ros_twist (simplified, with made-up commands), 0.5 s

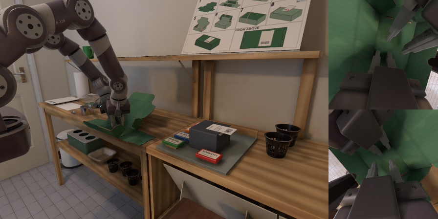R 497 -51 842, 15 38 -91, 88 -46 -5, 35. L 524 -4 819, 2 -43 -90, -100 -3 -1, 20. Base. Camera 10 -759 1134, 73 63 -27, 64 -76 -3

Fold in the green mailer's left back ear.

right_twist: {linear: {x: 0.008, y: 0.011, z: -0.049}, angular: {x: 0.00, y: -0.09, z: 0.57}}
right_gripper: {position: 0.035}
left_twist: {linear: {x: -0.001, y: 0.002, z: 0.004}, angular: {x: 0.00, y: 0.00, z: 0.00}}
left_gripper: {position: 0.020}
cmd_vel: {linear: {x: 0.000, y: 0.000}, angular: {z: 0.000}}
